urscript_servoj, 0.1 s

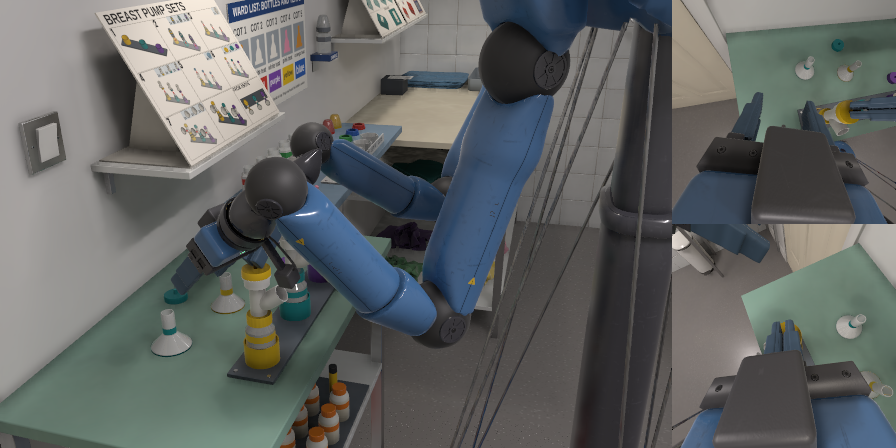R joints -40 22 103 25 -82 -28, 468 237 1021, 21 73 -65, 96 -26 1, 6. L joints 39 12 129 40 -109 -34, 491 375 1057, 66 -24 -71, -34 -94 0, 58. Torso joints 671. Base. Camera 44 1126 1485, 28 -88 -39, -95 -30 -2
servoj([-0.7019, 0.3840, 1.8002, 0.4435, -1.4314, -0.4945]) # right
rq_move(239) # right
servoj([0.6782, 0.2170, 2.2542, 0.6909, -1.9087, -0.6010]) # left
rq_move(99) # left
set_torso([0.671])
set_base([0.000, 0.000, 0.0000])

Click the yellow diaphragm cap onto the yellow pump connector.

servoj([-0.7056, 0.3886, 1.7973, 0.4374, -1.4402, -0.4909]) # right
rq_move(255) # right
servoj([0.6784, 0.2189, 2.2584, 0.6924, -1.9128, -0.5975]) # left
